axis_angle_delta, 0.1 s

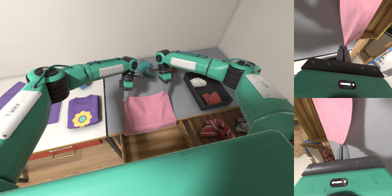R 589 -237 891, -48 -4 -88, 88 2 -48, 2. L 582 17 889, -47 26 -84, -88 -11 46, 2. Base. Head -12 54. Camera 129 -17 1507, 57 -12 -81, -21 -98 0

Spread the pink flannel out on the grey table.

right position: 1.4 0.1 -1.0; rotation: -0.18 0.98 0.01 1.1; gripper: 0.3
left position: 1.4 0.0 -1.0; rotation: -0.18 0.98 0.00 1.2; gripper: 0.3
base: 0.0 0.0 0.0
